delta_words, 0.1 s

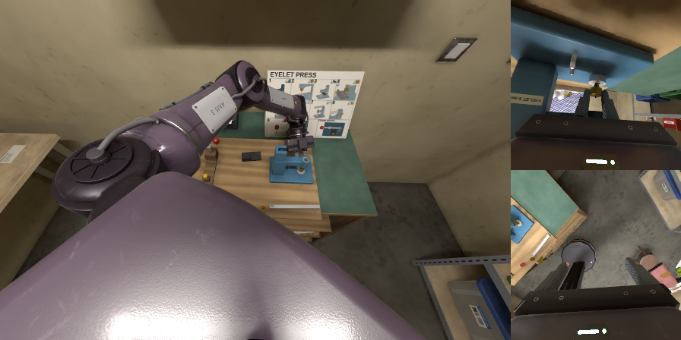R 459 263 16, 0 100 0, 77 0 -64, 110. L 194 615 379, 16 64 -75, 98 0 21, 21. Base. Head 40 59. Camera 686, 0 86 51, 100 0 0

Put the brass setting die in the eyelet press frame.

R right 0 tipaway 0 L down 2 near 1 tipaway 1 tipleft 1 close 4 B500500500
